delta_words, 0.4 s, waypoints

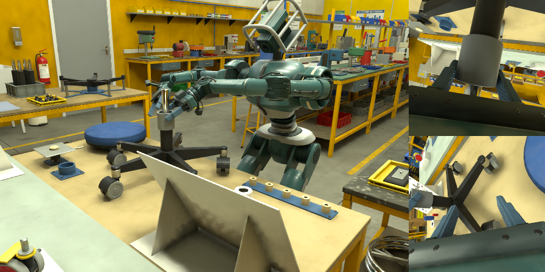R -234 343 1480, -26 59 -77, -55 57 61, 71. L -150 303 1215, -77 50 -39, 45 0 -89, 66. Base. Camera 556, 0 30 95, 100 -1 0

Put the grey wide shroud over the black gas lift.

R right 0 L down 71 near 1 tipaway 0 close 10 B500500500
